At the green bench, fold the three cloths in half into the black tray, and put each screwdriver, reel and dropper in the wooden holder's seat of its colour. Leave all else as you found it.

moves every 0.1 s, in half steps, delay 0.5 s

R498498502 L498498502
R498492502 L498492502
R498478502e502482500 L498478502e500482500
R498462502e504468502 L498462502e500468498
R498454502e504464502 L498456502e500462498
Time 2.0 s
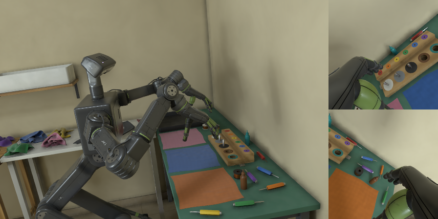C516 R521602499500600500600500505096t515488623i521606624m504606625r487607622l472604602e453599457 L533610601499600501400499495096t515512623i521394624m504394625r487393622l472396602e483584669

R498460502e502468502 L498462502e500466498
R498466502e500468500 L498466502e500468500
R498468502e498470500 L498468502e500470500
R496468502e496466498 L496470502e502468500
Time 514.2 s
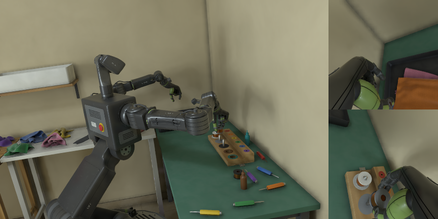C516 R557637602500600500561500580036t515520624i524570625m507572625r490543556l478541551e521591510 L506625740505600499416503446025t515481624i515425625m506457574r490460566l479461560e409591714

R498508500
R498508500
R498508500
R498508500
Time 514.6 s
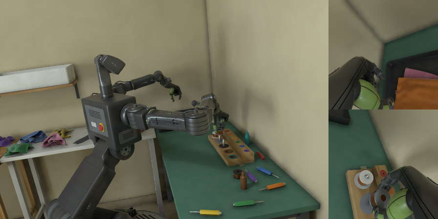C516 R557639602500600500561500580036t515520624i524570625m507572625r490543556l478541551e521591510 L506625740505600499416503446025t515481624i515425625m506457574r490460566l479461560e409591714

R496510500
R496508500
R498508500
R498508500
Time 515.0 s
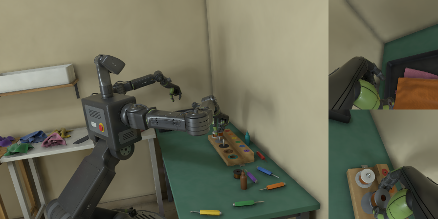C516 R557642602500600500561500580036t515520624i524570625m507572625r490543556l478541551e521592510 L506625740505600499416503446025t515481624i515425625m506457574r490460566l479461560e409591714

R498508500
R498508500t502510498
R498508500
R498508500t501508499m499495499
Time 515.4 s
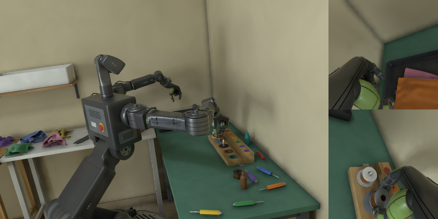C516 R557644602500600500561500580036t515520624i524570625m507572625r490543556l478541551e521592510 L506625740505600499416503446025t515481624i515425625m506457574r490460566l479461560e409591714

R498508500t500507499i499497499m499496499
R496508500r500500501
R496508500l501500501
R498508500
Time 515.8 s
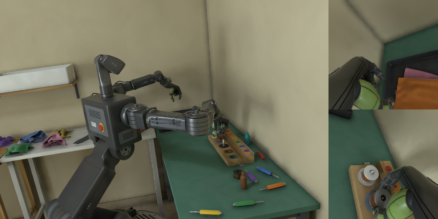C516 R557647602500600500561500579036t516521624i524570625m507572625r490543556l478541551e521593510 L506625740505600499416503446025t515481624i515425625m506457574r490460566l479461560e409591714

R498506500
R498504498
R498496500t499509499i500497500
Rr500500499l500500499
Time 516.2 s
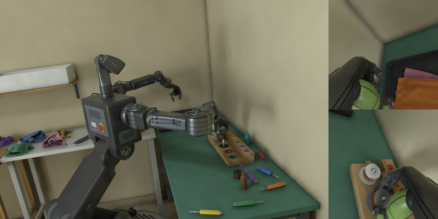C516 R557649602500600500561500579036t516520624i523571625m506572625r490543557l478541551e521593510 L506625740505600499416503446025t515481624i515425625m506457574r490460566l479461560e409591714

R498498500
hold
hold
hold
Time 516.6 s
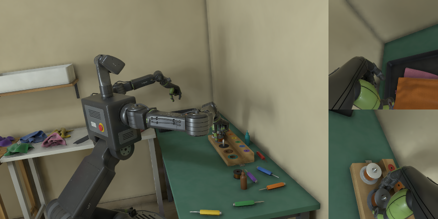C516 R557649602500600500561500579036t516520624i523571625m506572625r490543557l479542552e522593510 L506625740505600499416504446025t515481624i515425625m506457574r490460566l479461560e409591714

Rt500504500i500498500m500498500
Rt501500500i500501500m500499500
Rt500498500i500502500m500502500
Rt500496500i500504500m500504500
Rt500494500i500507500m500508500r500499502l500499501
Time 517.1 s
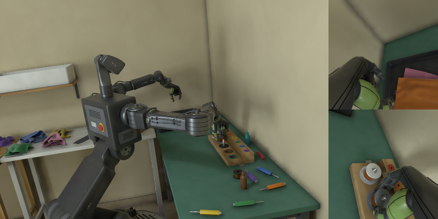C516 R557649602500600500561500579036t515520625i523571625m506572625r490542556l478541551e522593510 L506625740505600499416503446025t515481624i515425625m506457574r490460566l479461560e409591714

Ri500506500m500506500r500499504l501497503
Rt500498500i500504500m500503500l500498505
Ri500502500r500499506l500499503
Rl500500502
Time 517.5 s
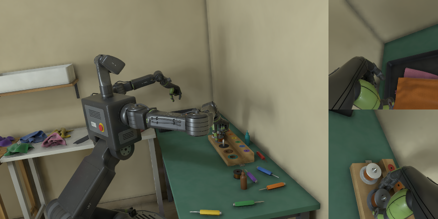C516 R557649602500600500561500579039t515519625i524572625m506573625r490542556l478541551e522593510 L506625740505600499416503446025t515481624i515425625m506457574r490460566l479461560e409591714

Rr500499504l501500502
hold
Rr500500502l500500502
Rl500500502
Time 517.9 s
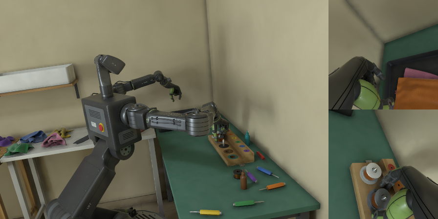C516 R557650602500600500561500579051t515514625i524579625m506580625r490541560l479539554e522593510 L506625740505600499416503446025t515481624i515425625m506457574r490460566l479461560e409591714

R498494500
R498484500l500500501
R498472498
R498458498500502500500
R500452500502508500500
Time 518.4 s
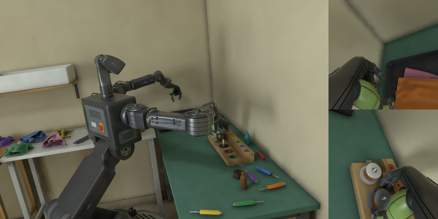C516 R557650602500600500561500579051t515514625i524580625m506580625r490540566l479539558e522593510 L506625740505600499416503446025t515481624i515425625m506457574r490460566l479461560e409591714

R504454500502516502500
R508460498502522502500
R510470498504526502500
R510478498504530502500
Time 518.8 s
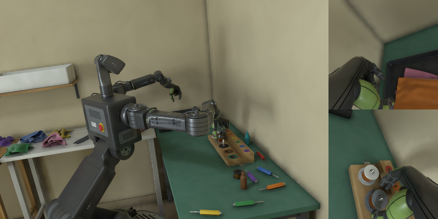C516 R557646602500600500561500579051t515514625i524580625m506580625r490540566l478539559e521593510 L506625740505600499416503446025t515481624i515425625m506457574r490460566l479461560e409591714

R512484496504534502500
R512484496504536502500
R512484496504534502500
R512484496504534502500
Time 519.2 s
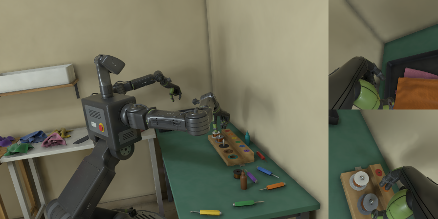C516 R558637602499600502571499571051t515514625i524580625m506580625r490540566l478539559e521592510 L506625740505600499416503446025t515481624i515425625m506457574r490460566l479461560e409591714

R512486496504534502500
R512488496504534502500
R514490496506534500500
R516490496506534498500
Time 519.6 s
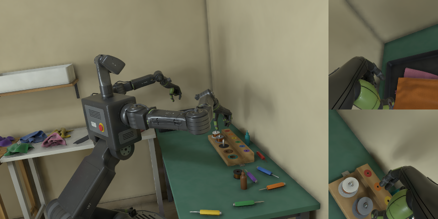C516 R561634601498600506587499550051t515514625i524580625m506580625r490540566l478539559e523591512 L506625740505600499416503446025t515481624i515425625m506457574r490460566l479461560e409591714

R518494494506534500500
R518496494506534500500
R518496494506534498500e508492516
R518496494506534496500
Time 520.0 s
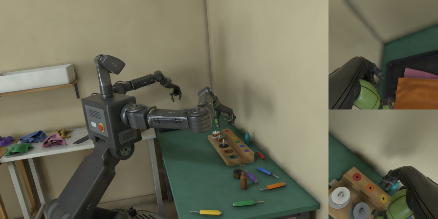C516 R565631600498599510597500525051t515514625i524580625m506580625r490540566l478539559e524590515 L506625740505600499416503446025t515481624i515425625m506457574r490460566l479461560e409591714

R518496494508534496500
R518498492508534498500
R520498494506534498500
R520498494506534498500
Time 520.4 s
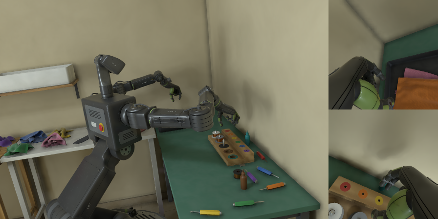C516 R569631599501599515600499499051t515514625i524580625m506580625r490540566l478539559e526590518 L506625740505600499416503446025t515481624i515425625m506457574r490460566l479461560e409591714

R518498494506534498500
R518498494506534498500
R520498494506534498500
R520502494506534496500
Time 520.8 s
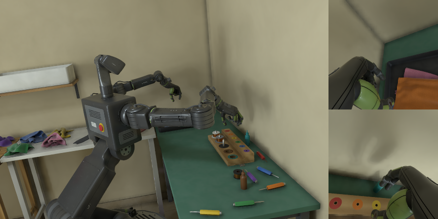C516 R574630598508598519596498473051t515514625i524580625m506580625r490540566l478539559e528589521 L506625740505600499416504446025t515481624i515425625m506457574r490460566l479461560e409591714

R520506494506534496500
R522508492506534496500
R522510492506534494500
R522512494504532494500
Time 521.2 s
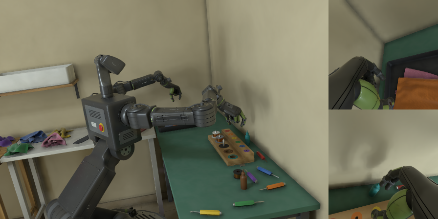C516 R579631597514597521586499448051t515514625i524580625m506580625r490540566l478539559e530589526 L506625740505600499416503446025t515481624i515425625m506457574r490460566l479461560e409591714

R520510496502528496500
R514508496502524496500
R508504496502516496500
hold
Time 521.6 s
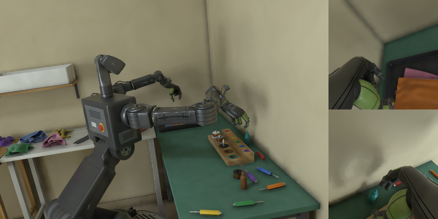C516 R585633595522595521569500428051t515514625i524580625m506580625r490540566l478539559e532590531 L506625740505600499416503446025t515481624i515425625m506457574r490460566l479461560e409591714

R500498498500502500500
hold
hold
hold
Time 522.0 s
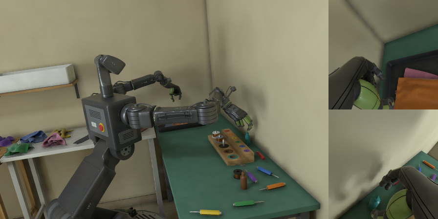C516 R590636594529594518553500415051t515514625i524580625m506580625r490540566l478539559e534591537 L506625740505600499416503446025t515481624i515425625m506457574r490460566l479461560e409591714

hold
R498500500t500505500i500495500m500495500
R498504500
R500510498t500505500i500495500m501495500
R502518496t501510498i500496499m500496499r500500499
R504524496t500501500i500499500m500499500r499500500
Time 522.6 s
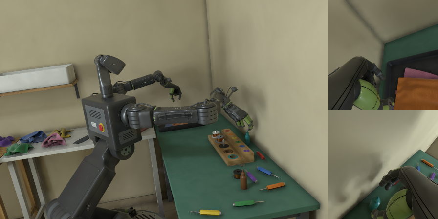C516 R590636594529594517551500414051t515514625i524580625m506580625r490540566l478539559e534591537 L506625740505600499416503446025t515481624i515425625m506457574r490460566l479461560e409591714

R504526498
R500526498
R500526498t500499500e500504500
R500524500r501500500e500504502
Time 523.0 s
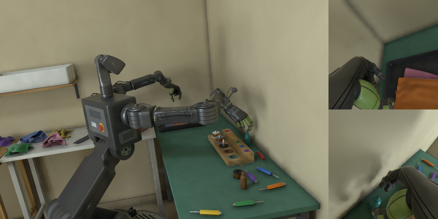C516 R591638593529594517552500414040t515519625i524574625m506574625r490540566l478539559e534592537 L506625740505600499416503446025t515481624i515425625m506457574r490460566l479461560e409591714

R498520500e500506502
R498514500e500506502
R498506500e500500500
R498502500
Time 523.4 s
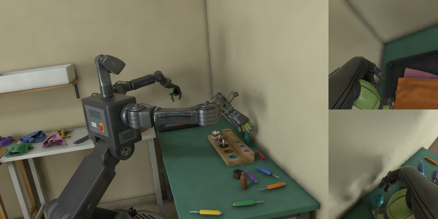C516 R591644593529594517551500414039t515520625i524574625m506574625r489540566l478539559e534594537 L506625740505600499416503446025t515481624i515425625m506457574r490460566l479461560e409591714

hold
hold
hold
Rt500505500i500495500m500495500
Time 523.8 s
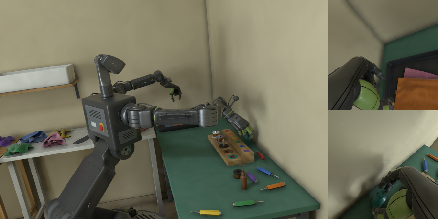C516 R592649593529594517551500414039t515520625i524574625m506574625r490540566l478539559e535595538 L506625740505600499416503446025t515481624i515425625m506457574r490460566l479461560e409590714

hold
Rt500505500i500495500m500495500
Rt500505500i500495500m500495500
Rt500505500i500495500m500495500
Rt500505500i500495500m500495500
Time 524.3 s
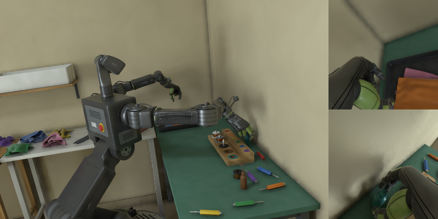C516 R592649593529594517551500414039t515520625i524574625m506574625r490540566l478539559e535595538 L506625740505600499416504446025t515481624i515425625m506457574r490460566l479461560e409591714

Rt500502500i500495500m500495500
Rt500503499i500499499m500499499
Rt500508498i499498499m500498499r500500498l501501499
Rt501511497i499498499m500498498r500500497l501501497
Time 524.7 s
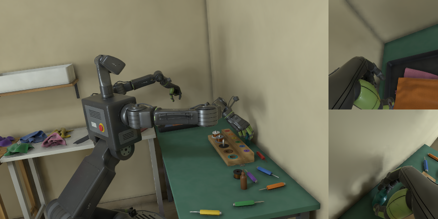C516 R592649593529594517551500414026t515526625i524567625m506567625r490540566l478539559e535595538 L506625740505600499416503446025t515481624i515425625m506457574r490460566l479461560e409591714

Ri499496499m500496498
Ri500495499m500495498r500500497l500500498
Rt500508498r500500497l500500498
Rl500500498
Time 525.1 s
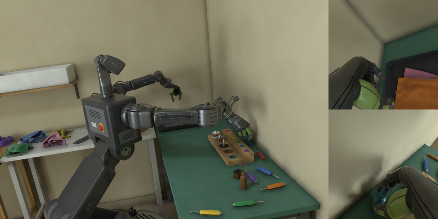C516 R592649593529594517551500414021t515527625i524563626m506564626r490540566l478539559e535595538 L506625740505600499416503446025t515481624i515425625m506457574r490460566l479461560e409591714

Rr500500497l500501498
R498494500
R498488500t501508498r500501497l500501498
R496478500
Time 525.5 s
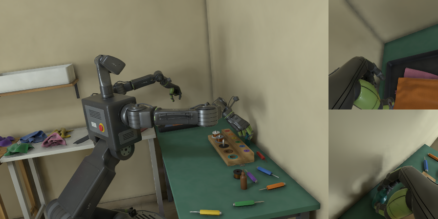C516 R592649593529594517551500414020t515530624i524564625m506565625r490540563l479540556e535595538 L506625740505600499416503446025t515481624i515425625m506457574r490460566l479461560e409591714

R496460500
R496444498r499501498l500501498
R490436492
R484438482500498500500
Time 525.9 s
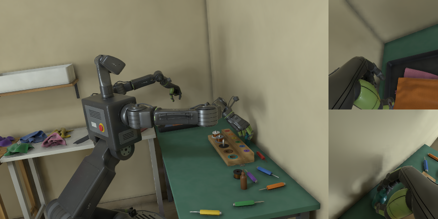C516 R592649593529594517551500414020t515530624i524564625m506564625r491540559l479541554e535595538 L506625740505600499416503446025t515481624i515425625m506457574r490460566l479461560e409591714

R476452470500494500500r500502499
R468466458500490500500
R461478446500488500500
R455490440500488500500
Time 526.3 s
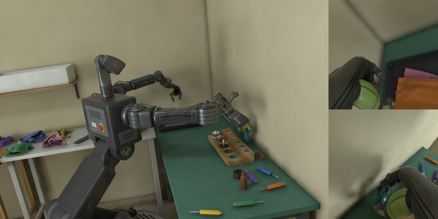C516 R592642593529594517551500414020t515529624i524564625m506564625r490541557l478541552e534592537 L506625740505600499416503446025t515481624i515425625m506457574r490460566l479461560e409591714

R453498438500486502500
R455500438500486502500
R455504438500486500500
R453510438500486500500
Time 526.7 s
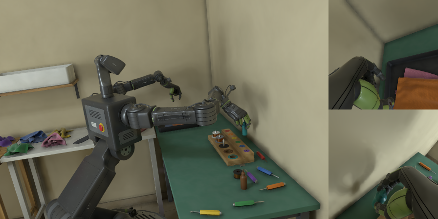C516 R587631587529594519555500417020t515529624i524564625m506564625r490543555l478542551e532590529 L506625740505600499416503446025t515481624i515425625m506457574r490460566l479461560e409591714

R453514438500486502500
R455516440500486502500
R459518446500490500500
R466518456500492500500
